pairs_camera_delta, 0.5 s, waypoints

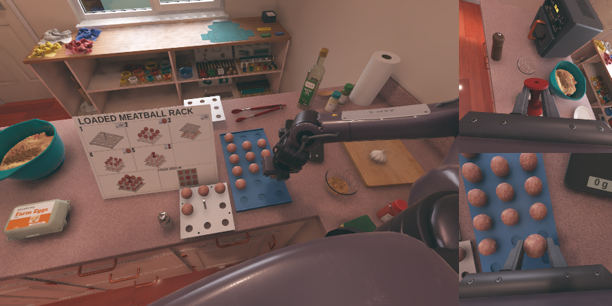R 155 69 713, -2 34 94, 100 -6 5, 38. L -633 116 344, -63 9 77, 16 -96 25, 21. Base. Head -23 53. Camera 691, 0 -60 -80

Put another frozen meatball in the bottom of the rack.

R: position x=-134 y=+39 z=-78 rotation rx=+0.1 ry=-2.9 rz=-4.6 grip=-4 | L: position x=-2 y=+0 z=+1 rotation rx=+0.0 ry=+0.1 rz=+0.0 grip=-11 | base forward=+0 left=+0 turn_left=+0.0
